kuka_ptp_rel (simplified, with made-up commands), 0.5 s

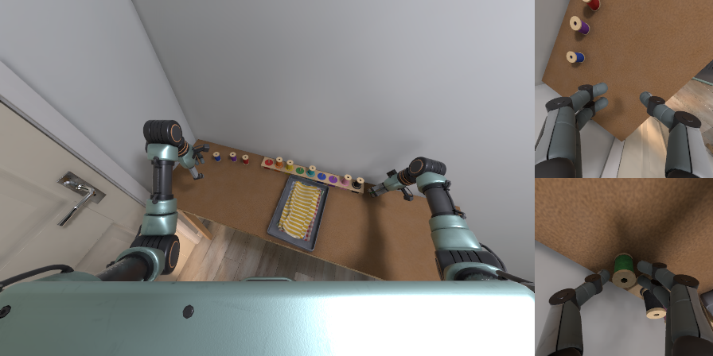R joints 15 38 70 46 -78 -130, 524 -491 39, 23 12 -97, -45 89 0, 38, tips 0 -28 146, 12 27 146, -12 27 146. L joints 21 8 103 13 -111 18, 544 262 173, 22 -6 -97, -95 -25 -20, 44, tips 0 31 146, 12 -30 146, -12 -30 147. Torso joints 763. Base. Head 0 56. Camera 125 -1 732, 56 0 -83, 0 -100 0

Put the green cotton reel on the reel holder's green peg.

R: GRIP(26.9)
R: SET_thumb({thumb_x 0.0, thumb_y 6.7, thumb_z -0.4})
R: SET_index({index_x 0.0, index_y -4.8, index_z 0.0})
R: SET_middle({middle_x 0.0, middle_y -5.6, middle_z 0.1})
